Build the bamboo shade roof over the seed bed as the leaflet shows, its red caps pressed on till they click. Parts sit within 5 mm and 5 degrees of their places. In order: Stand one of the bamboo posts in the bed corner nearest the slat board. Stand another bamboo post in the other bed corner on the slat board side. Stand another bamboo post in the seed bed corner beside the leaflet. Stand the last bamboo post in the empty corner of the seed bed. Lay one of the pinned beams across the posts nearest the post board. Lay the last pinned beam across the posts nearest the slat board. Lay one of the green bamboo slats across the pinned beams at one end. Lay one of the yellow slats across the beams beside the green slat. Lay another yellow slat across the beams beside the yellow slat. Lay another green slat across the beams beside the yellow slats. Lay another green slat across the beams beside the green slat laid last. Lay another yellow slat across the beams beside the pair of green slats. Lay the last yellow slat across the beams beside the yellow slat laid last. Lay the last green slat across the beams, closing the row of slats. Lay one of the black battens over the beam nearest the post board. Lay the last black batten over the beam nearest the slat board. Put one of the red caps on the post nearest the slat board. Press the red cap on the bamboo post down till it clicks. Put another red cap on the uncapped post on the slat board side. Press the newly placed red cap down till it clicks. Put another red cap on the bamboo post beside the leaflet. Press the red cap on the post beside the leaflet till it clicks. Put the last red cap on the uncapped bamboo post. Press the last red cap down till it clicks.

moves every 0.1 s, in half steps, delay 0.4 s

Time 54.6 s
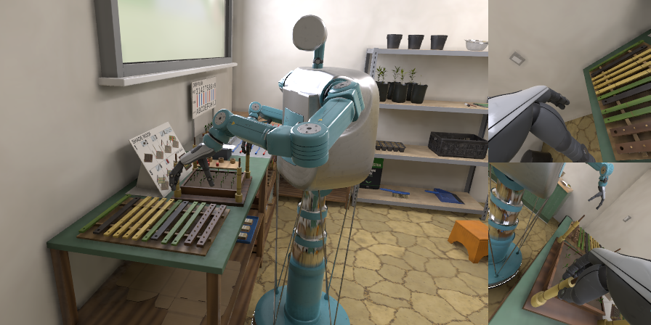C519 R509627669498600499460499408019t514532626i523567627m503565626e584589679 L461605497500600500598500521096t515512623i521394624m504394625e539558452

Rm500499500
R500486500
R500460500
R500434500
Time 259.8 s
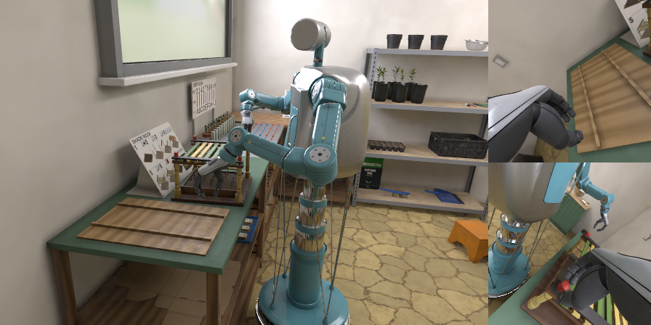C519 R508611669504600503486503401027t515527625i521569626m503568625e565576728 L471622520500600500599500516028t515475624i521432625m504432625e555581482

R498464480495500509500
R493484464
R492506465
R497518482
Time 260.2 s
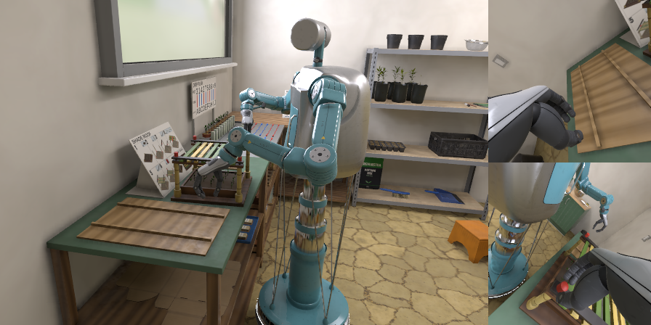C519 R508609668503600502486502401026t515526625i521568626m504567625e565576728 L471622520500600500599500516028t515475624i521432625m504432625e555581482

R502524497
R505522503
R504524505
R501524505
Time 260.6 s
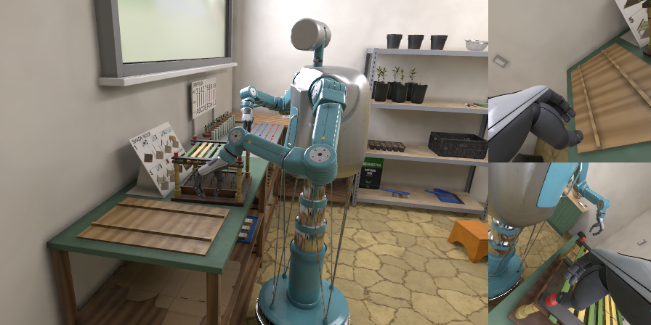C519 R507606662500600500486500401026t515526625i521567626m504567625e562577727 L471622520500600500599500516028t515475624i521432625m504432625e555581482

R502524504t499496501
Rt499495501
Rt499494502
Rt500493502
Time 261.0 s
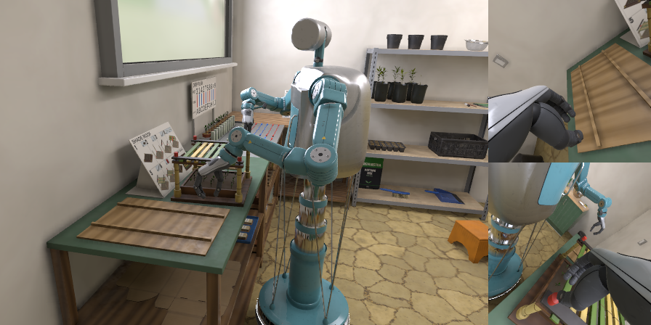C519 R508608662499600501486501401023t516530624i521567626m504567625e563578727 L472622520500600500599500516028t515475624i521432625m504432625e555581482

Rt500493502
Rt500492502
Rt501492502
Rt501492502
hold
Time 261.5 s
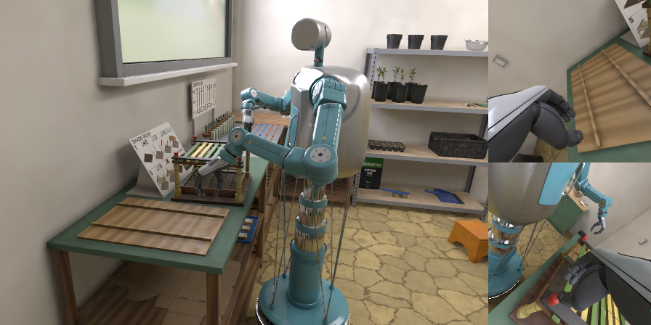C519 R508608662499600501486501401023t514529623i521567626m504567625e563577727 L472622520500600500599500516028t515475624i521432625m504432625e555581482

hold
R497498501t502493502
R492470502497504498500
R476450514496522500500t501498501
R466444527497540501500t500504499
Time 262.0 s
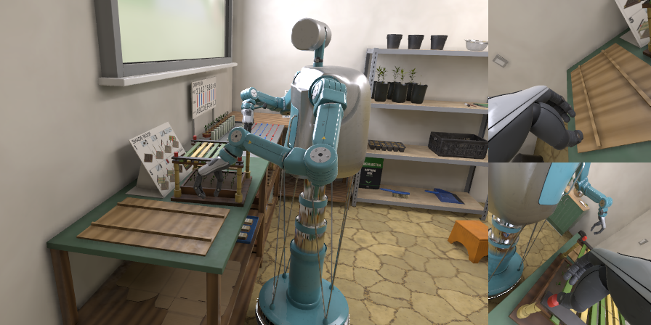C519 R508608662499600502486502401026t514527624i521567626m504567625e563577727 L472622520500600500599500516028t515475624i521432625m504432625e555581482

R462456538499550502500t499505499e509482512
R461470542499552502500t499505499
R462482545500554500500
R466490547500554500500
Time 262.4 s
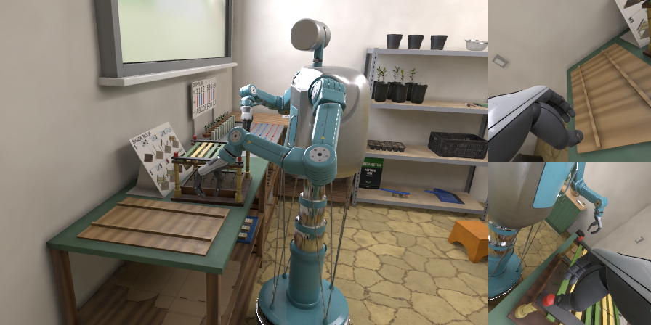C519 R505603664500600501480501402032t516520626i521567626m504567625e561576728 L471622520500600500599500516028t515475624i521432625m504432625e555581482

R471502550500554500500
R476514553501554503500
R481528556502554501500
R489544558500552500500
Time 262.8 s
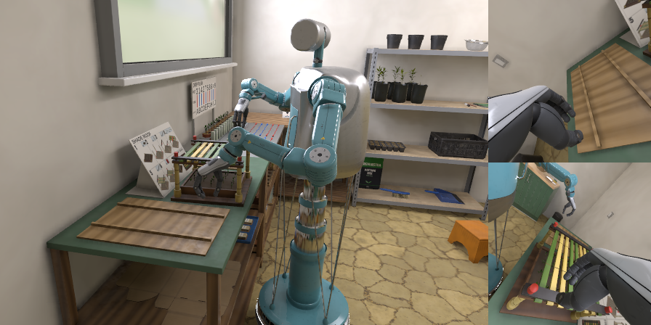C519 R497595672500600500446500416027t515526625i521567626m504567625e564572730 L471622520500600500599500516028t515475624i521432625m504432625e555581481

R495560564500552500500
R503574567502554501500
R505576563502554501500
R503570558502554501500
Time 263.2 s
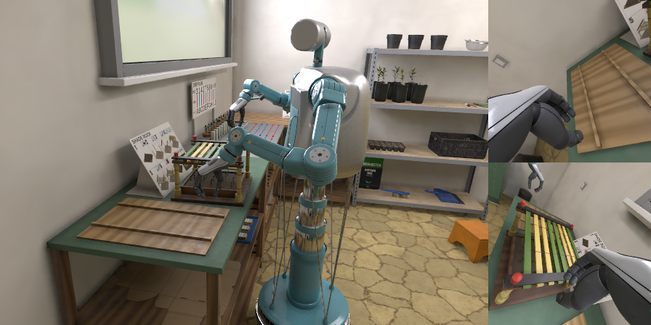C519 R492598683500600500418500443026t515526625i521567626m504567625e570574730 L471622520500600500599500516028t515475624i521432625m504432625e555581481

R502558548502552501500e528546456
R502546536502548501500
R501530522500536500500
R498514511500522500500
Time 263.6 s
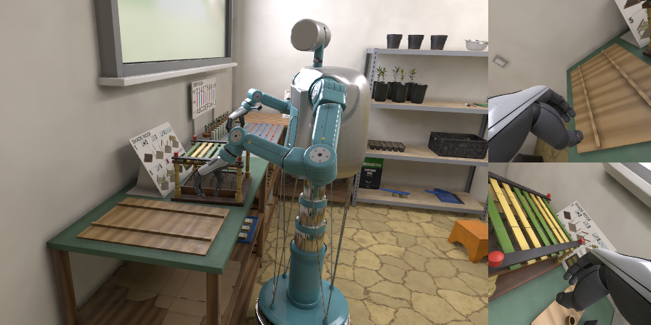C519 R492612696500600500402500479026t515526625i521567626m504567625e581583723 L471622520500600500599500516028t515475624i521432625m504432625e555581481

R498504503500512500500
R499502502
hold
hold
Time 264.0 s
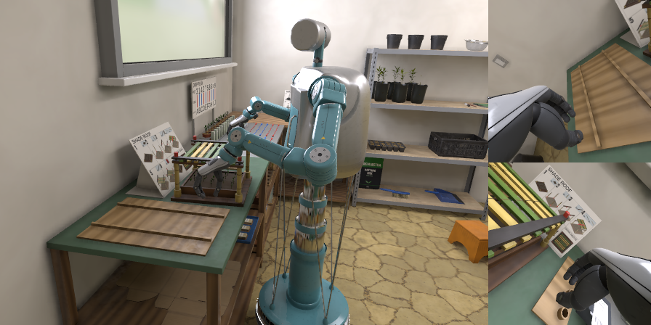C519 R493622704500600500401500512026t515526625i521567626m504567625e586591716 L471622520500600500599500516028t515475624i521432625m504432625e555581481

hold
hold
R500500500500502500500
hold
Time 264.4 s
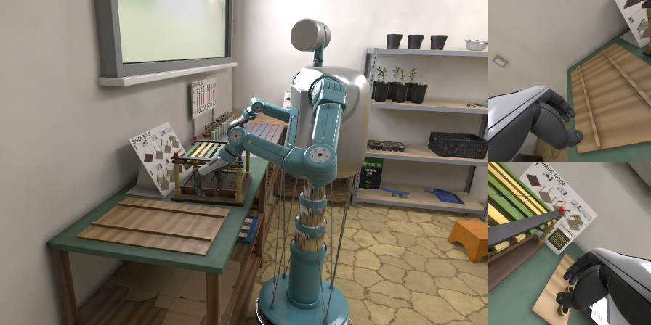C519 R492622705500600500402500518026t515526625i521567626m504567625e585592714 L471622520500600500599500516028t515475624i521432625m504432625e555581481

hold
hold
hold
hold
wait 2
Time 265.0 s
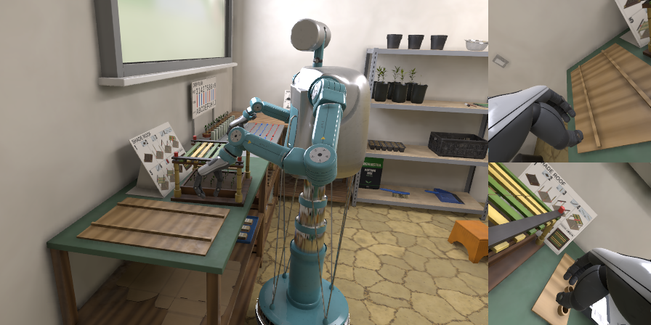C519 R492622705500600500402500519026t515526625i521567626m504567625e585592714 L471622520500600500599500516028t515475624i521432625m504432625e555581481

hold
hold
hold
hold
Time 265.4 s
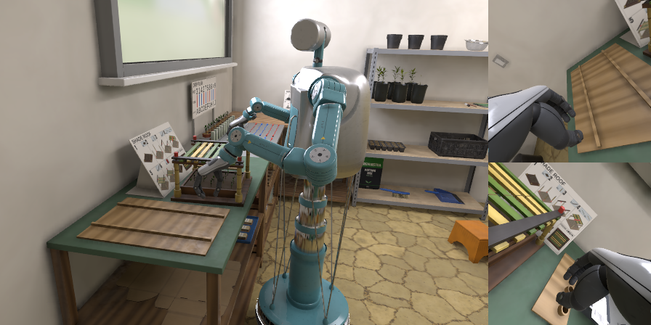C519 R492622705500600500402500518026t515526625i521567626m504567625e585592714 L471622520500600500599500516028t515475624i521432625m504432625e555581481

hold
hold
hold
hold
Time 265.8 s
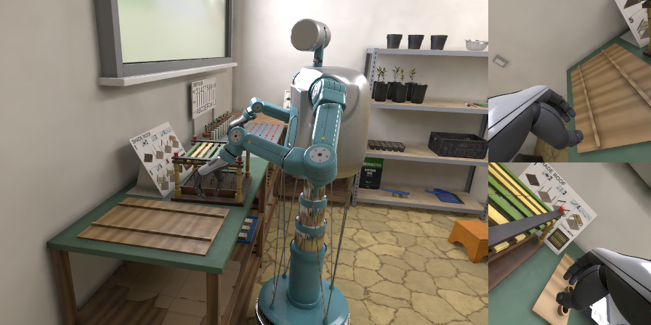C519 R492622705500600500402500518026t515526625i521567626m504567625e585592714 L471622520500600500599500516028t515475624i521432625m504432625e555581481

done
